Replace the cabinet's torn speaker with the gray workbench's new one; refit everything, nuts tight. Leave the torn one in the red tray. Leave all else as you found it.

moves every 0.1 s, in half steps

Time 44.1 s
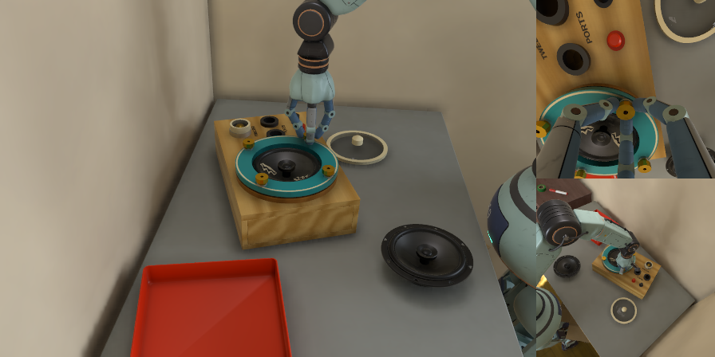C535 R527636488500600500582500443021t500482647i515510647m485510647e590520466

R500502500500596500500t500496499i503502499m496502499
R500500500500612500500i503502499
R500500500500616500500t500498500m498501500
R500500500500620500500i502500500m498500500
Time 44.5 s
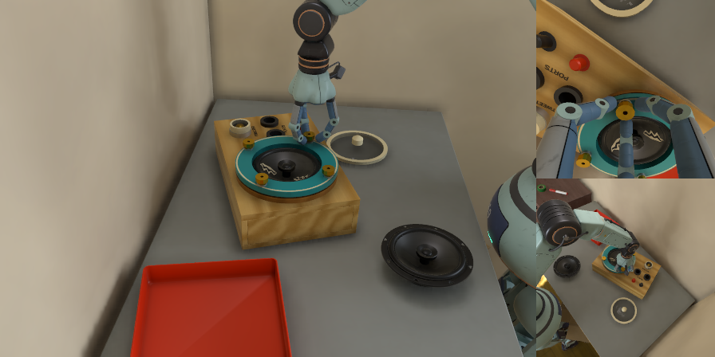C535 R527636488500600500517500401028t500478646i518512646m481512646e590520466

R500500500500618500500t500499501m498500501
R500498500500616500500t500499500
R500500500500618500500i501500501
R500500500500616500500
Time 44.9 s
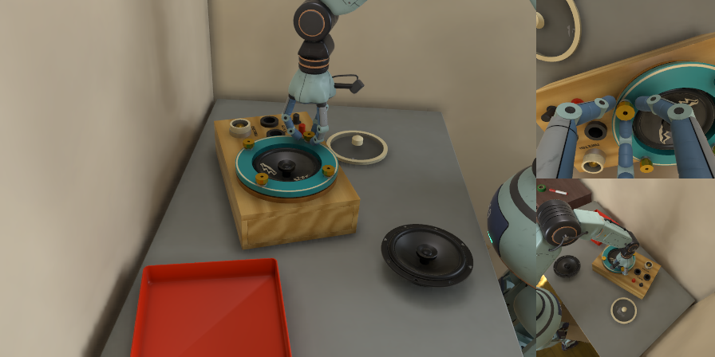C535 R527636488500600500434500425031t500477647i519512646m480512647e590519466

R500500500500618500500
R500500500500620500500
R500500500500616500500
R500500500498616500500
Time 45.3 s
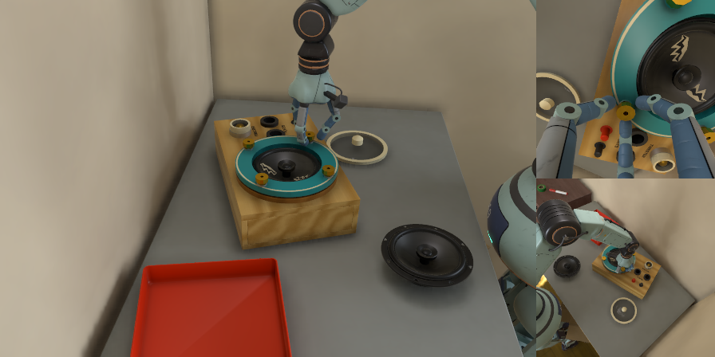C535 R527636488500600500400500506031t500476646i520512647m480512647e590519466

R500500500498616500500
R500500500500616500500
R500500500500618500500
R500500500500618500500
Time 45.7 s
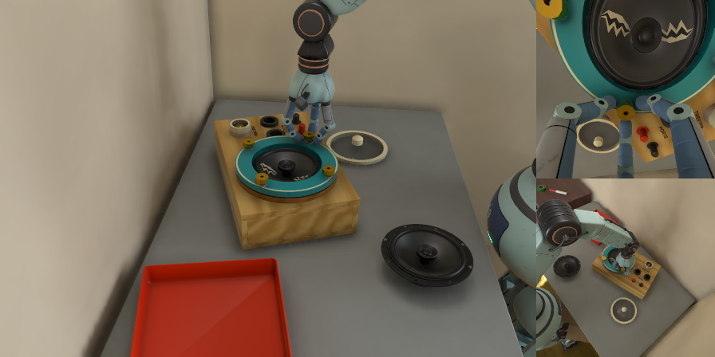C535 R527636488500600500441500581031t500476646i520512647m480512647e590520466

R500500500500618500500
R500500500500618500500
R500498500500618500500
R500498500500620500500
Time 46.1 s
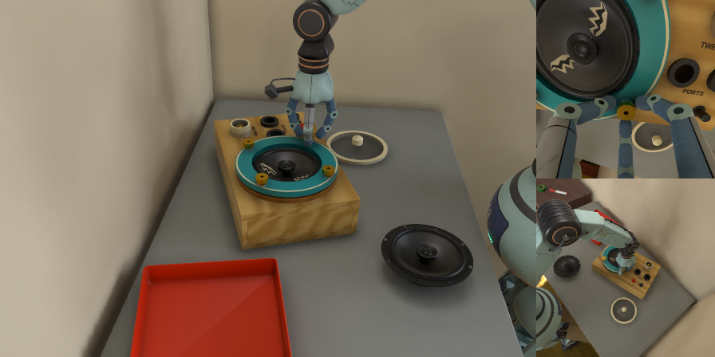C535 R527636488500600500527500596031t500476646i520512647m480512647e590519466

R500500500500618500500
R500500500500616500500
R500500500500618500500
R500500500500616500500
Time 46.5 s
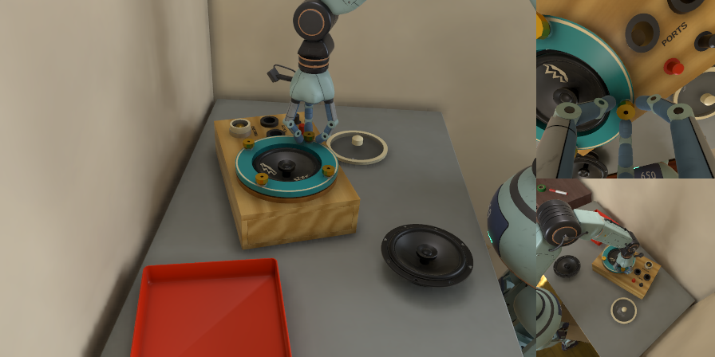C535 R526636488500600500592500540031t500476646i520512647m480512647e590519466

R500500500500612500500
R500500500500568500500
R500500500500524500500
hold
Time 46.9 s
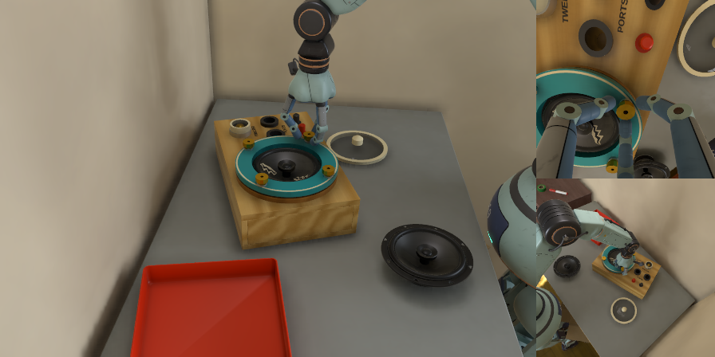C535 R527636488500600500599500487031t500476646i520512647m480512647e590519466

hold
Rt500505500i495497500m505497500
R500500500500496500500
R500500500500492500500t500505500i495496500m505497500
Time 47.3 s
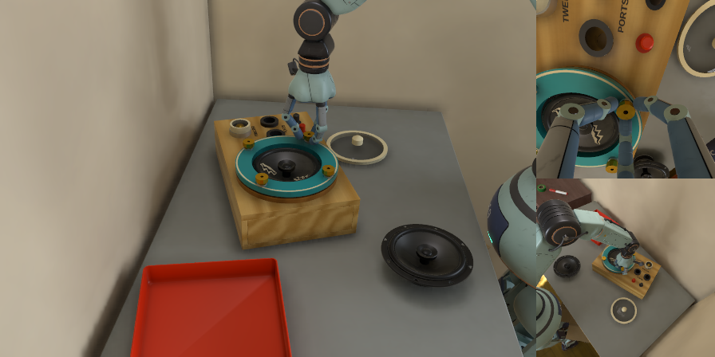C535 R527636488500600500599500489023t500481647i516510647m483510647e590519466

R500500500500482500500t500505500i495496500m505497500
R500500500500444500500t500501500i497498499m503499499
R500500500500404500500t500504498i493495496m507496496
R500500500500384500500t500508496i488493493m512494493
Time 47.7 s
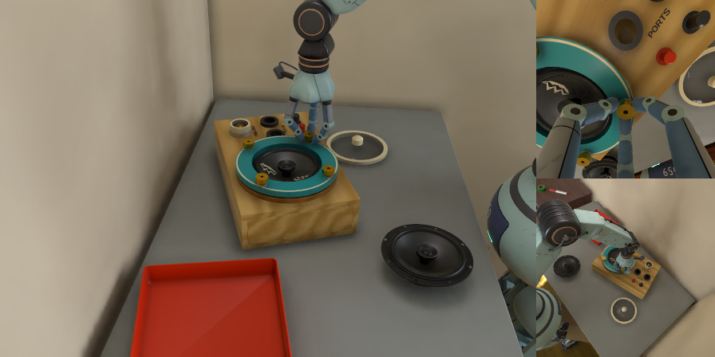C535 R527636488500600500592500540020t500482647i515509647m484508647e590519466

R500500500500382500500t500510495i487492492m513493493
R500500500500384500500t500509496
R500500500500384500500i488492493m513495494
R500500500500384500500
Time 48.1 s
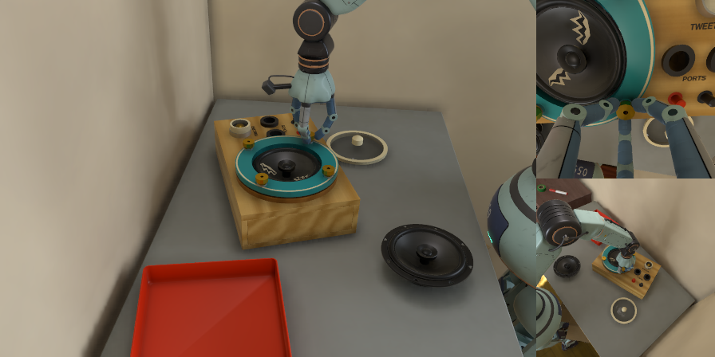C535 R527636488500600500526500597019t500483646i514509647m485508646e590520466

R500500500500386500500
R500500498500384500500
R500500498500382500500
R500500500500384500500
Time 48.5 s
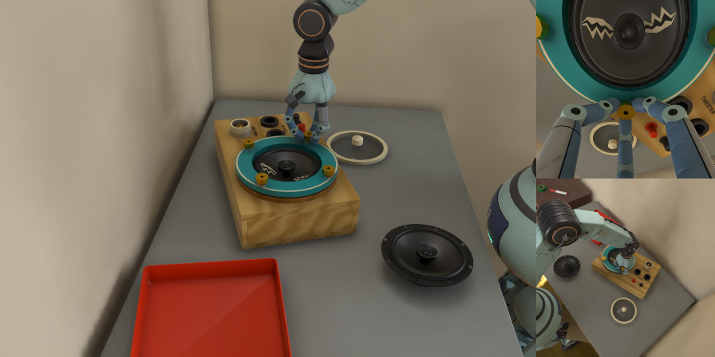C535 R527636488500600500441500581019t500483646i515509647m485508646e590519466

R500500500500384500500
R500500498500382500500
R500500498500384500500
R500500498500382500500
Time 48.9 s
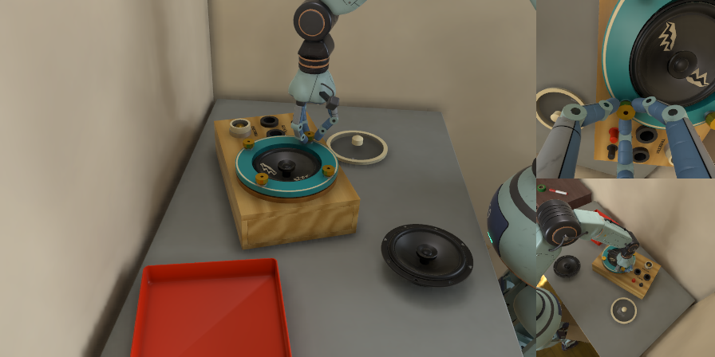C535 R527636488500600500400500505019t500483646i514509647m485508646e590519466

R500500498500384500500
R500500498500382500500
R500500500500384500500
R500500500500384498500
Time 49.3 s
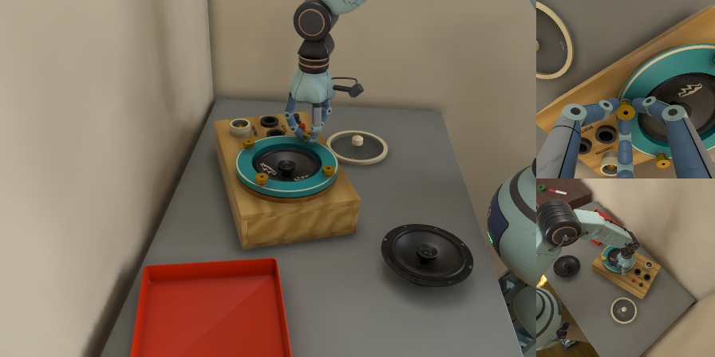C535 R526636488500600500433500425019t500483646i514509647m485508646e590519466

R500500498500382500500
R502500498500384500500
R502500500500384500500
R502500500500382500500
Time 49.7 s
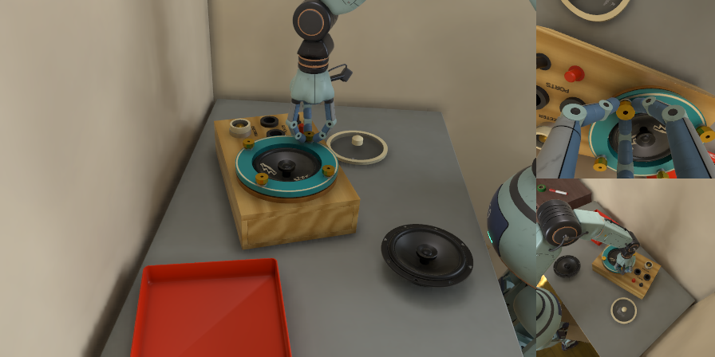C535 R526636488500600500517500401019t500483646i514509646m485508646e590519466

R502498500500384500500
R500496500500384500500
R500496500500392500500i489491494m514496494
R500496500500432500500
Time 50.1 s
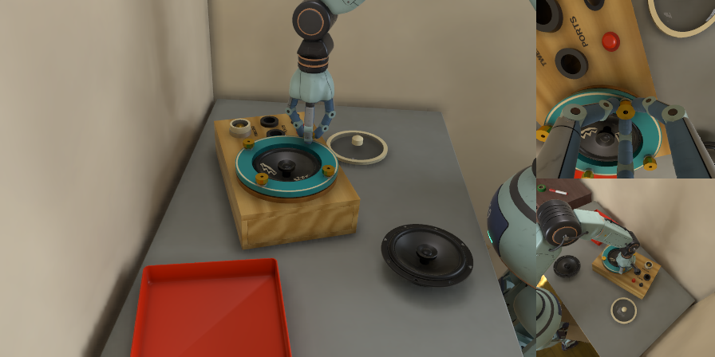C535 R526636488500600500583499444019t500482646i515509647m485509647e590520466

hold
hold
R502498500500500502500i487492493m512495494
hold
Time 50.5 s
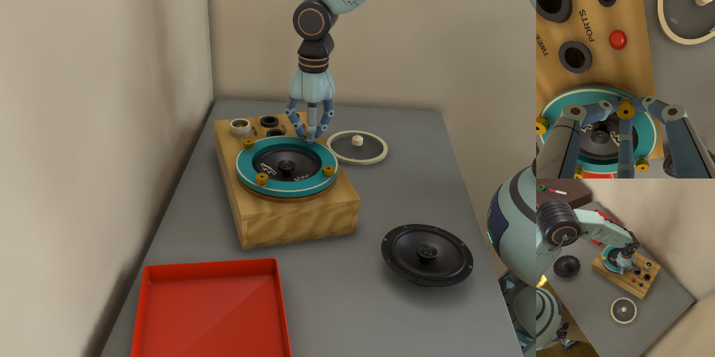C535 R526636488500600500585500448019t500482646i515508647m486509647e590519466

hold
R500500500
hold
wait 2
R500498500500504500500t500507497i489494494m510495495
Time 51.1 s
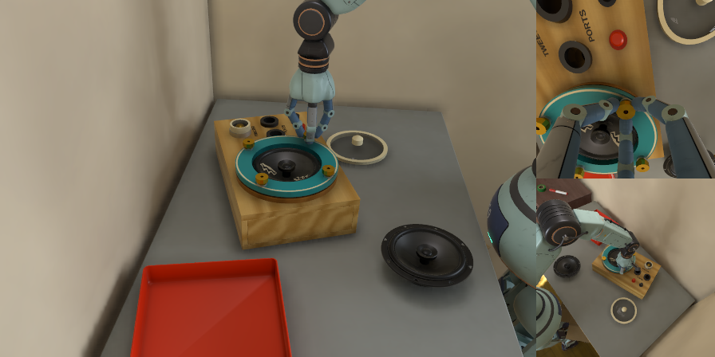C535 R526636488500600500585500448019t500482646i516509647m486509647e590519466

R502496502500516500500t500503499i495497498m504498498
R502496502500556500500t500499500i501500500m499500500
R500498500500596500500t500497500i502501500m498501500
R500498500500614498500t500496500i504502500m497502500
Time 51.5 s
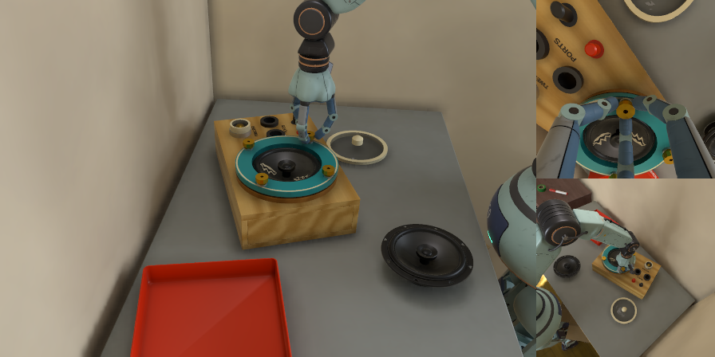C535 R526635488500600500548500412023t500480647i517509647m484510647e591519466

R500500500500618498500t500496500i503502500m497502500
R500502500500618500500t500498500i503502500m497502500
R500500500500618500500
R500500500500616500500
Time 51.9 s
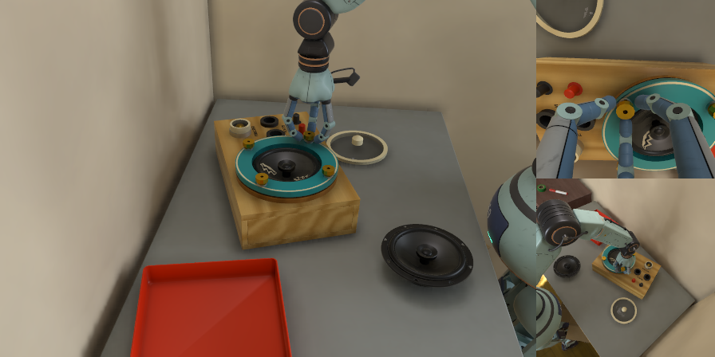C535 R527635488500600500461500408030t500477647i521511647m481512647e591519466

R500500500500618500500m499500500
R500500500500616500500m499500500
R500500500500618500500
R500500500500618500500
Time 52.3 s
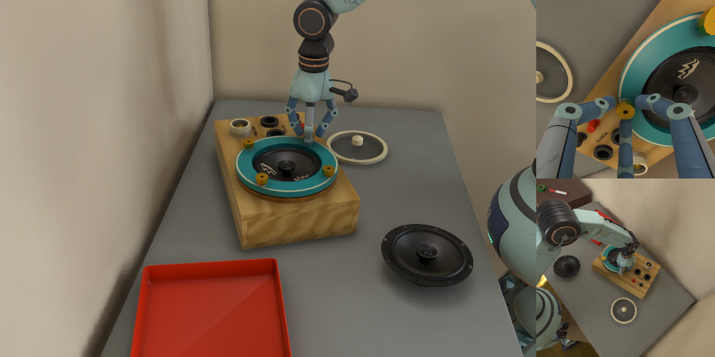C535 R527635488500600500404500473031t500477647i521511647m480512647e591519466

R500500500500616500500
R500500500500616500500
R500500500500618500500
R500500500500618500500
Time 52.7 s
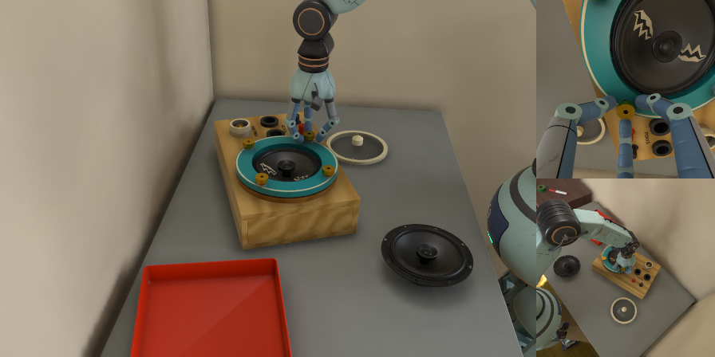C535 R527635488500600500418500558031t500477647i521511647m480512647e590519466

R500502500500616500500
R500502500500618500500
R500500500500618502500
R500500500500616502500
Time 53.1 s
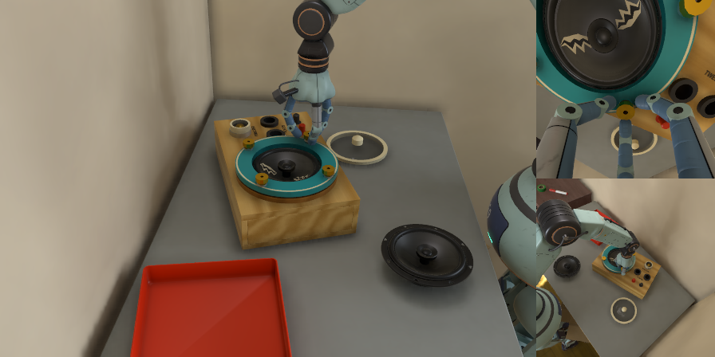C535 R527635488500600500493500600031t500477647i521511647m480512647e590519466

R500500500500620500500
R500500500500620500500
R500500500500618500500
R500500500500616500500
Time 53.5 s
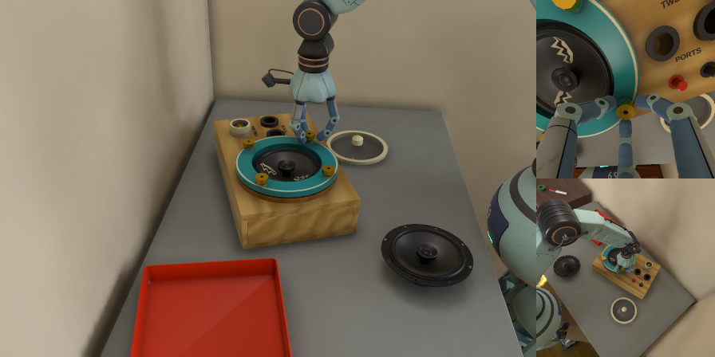C535 R527636488500600500574500567031t500477647i521511647m480512647e590519466

R500500500500618500500
R500500500500618500500
R500500500500608500500
R500500500500566500500
